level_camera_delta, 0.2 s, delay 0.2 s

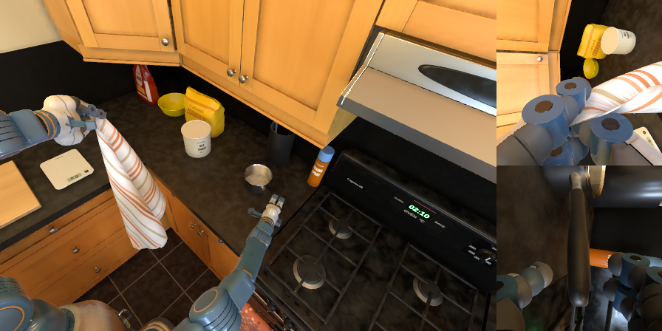R 182 866 556, 38 34 86, 19 -94 29, 49, tips 0 -37 115, 15 35 118, -15 35 117. L -363 388 494, 19 43 88, 8 89 -45, 0, tips 0 -3 112, 24 1 114, -24 3 113. Camera 1870, 6 74 67, 100 -8 0

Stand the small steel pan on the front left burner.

R501501503500500500500t500500500i500499499m500500500 L500500500t500489490i492510494m508508495
